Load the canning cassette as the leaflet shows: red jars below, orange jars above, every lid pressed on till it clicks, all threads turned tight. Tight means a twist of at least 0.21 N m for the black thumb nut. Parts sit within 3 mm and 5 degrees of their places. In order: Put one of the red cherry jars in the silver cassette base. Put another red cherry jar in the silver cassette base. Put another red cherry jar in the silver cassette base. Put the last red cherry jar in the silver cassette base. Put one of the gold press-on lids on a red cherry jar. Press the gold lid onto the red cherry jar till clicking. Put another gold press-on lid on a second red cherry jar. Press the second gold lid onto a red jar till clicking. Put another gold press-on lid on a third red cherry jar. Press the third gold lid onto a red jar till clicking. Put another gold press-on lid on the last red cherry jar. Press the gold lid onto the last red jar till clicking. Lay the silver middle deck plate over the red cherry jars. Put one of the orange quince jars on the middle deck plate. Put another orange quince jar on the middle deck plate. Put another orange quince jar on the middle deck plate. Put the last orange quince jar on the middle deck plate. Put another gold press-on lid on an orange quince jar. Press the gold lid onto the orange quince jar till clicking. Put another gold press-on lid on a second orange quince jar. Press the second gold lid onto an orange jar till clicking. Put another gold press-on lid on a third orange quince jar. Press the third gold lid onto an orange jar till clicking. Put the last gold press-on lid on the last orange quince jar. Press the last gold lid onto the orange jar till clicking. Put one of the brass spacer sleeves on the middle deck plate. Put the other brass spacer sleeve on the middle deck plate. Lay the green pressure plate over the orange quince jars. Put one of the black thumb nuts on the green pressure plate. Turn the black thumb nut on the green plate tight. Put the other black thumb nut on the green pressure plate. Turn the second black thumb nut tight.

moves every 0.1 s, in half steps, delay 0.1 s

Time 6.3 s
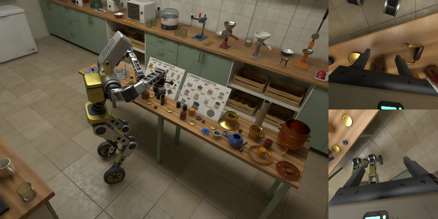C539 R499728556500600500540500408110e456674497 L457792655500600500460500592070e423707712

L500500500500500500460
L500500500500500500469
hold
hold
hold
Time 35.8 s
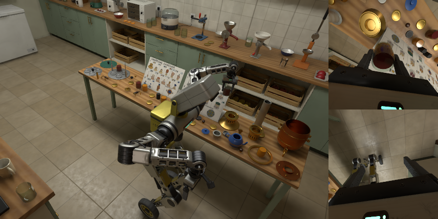C539 R537728386500600500440500420110e463675395 L628729599500600500402500521057e561702613

B445500500
B440500500
B437500501
B434500501
B430500500
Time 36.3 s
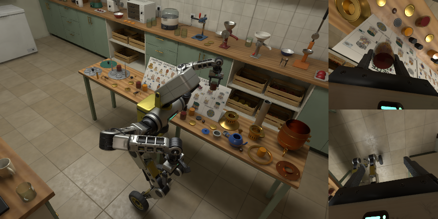C539 R512728405500600500441500420110e438675414 L603729618500600500402500520057e534702632

B428500500
B427500501
B427500501
B427500500
B429500500
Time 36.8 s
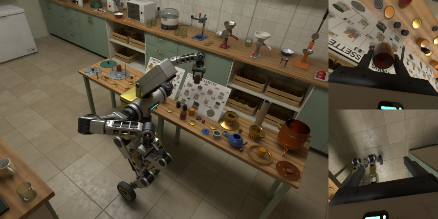C539 R481728428500600500441500419110e406675437 L572729641500600500402500520057e503702655

B431500501
B433500501
B437500500
B441500500
B446500500
